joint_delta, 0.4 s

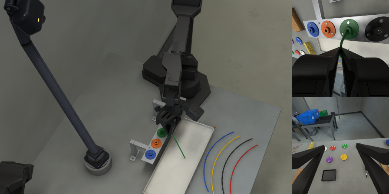R joints -63 -59 136 65 87 110, 267 -471 319, 87 27 -40, 27 -96 -7, 66. L joints 65 -22 132 -1 47 72, 191 195 140, 18 -35 -92, -7 93 -37, 2. Camera 686 -435 1482, -40 43 -81, 79 61 -7

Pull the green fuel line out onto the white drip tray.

L499490444500583497498
